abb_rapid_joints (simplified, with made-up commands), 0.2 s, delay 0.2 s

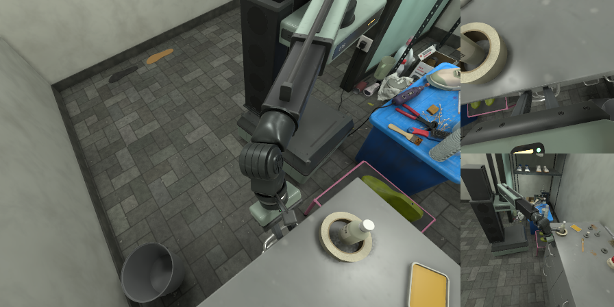R joints 69 197 22 -78 -62, 418 -684 748, 43 -6 -90, -15 -99 0, 28. Torso joints 478. Camera 439 -821 1351, -42 29 -86, 69 72 -10
MoveAbsJ [68.7,197.0,22.4,-77.7,-62.4], v10, fine, tool0;
g_MoveTo 27.6;
Set_torso [478.2];

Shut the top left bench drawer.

MoveAbsJ [70.4,185.8,23.0,-78.2,-64.0], v300, fine, tool0;
g_MoveTo 67.6;
Set_torso [479.4];
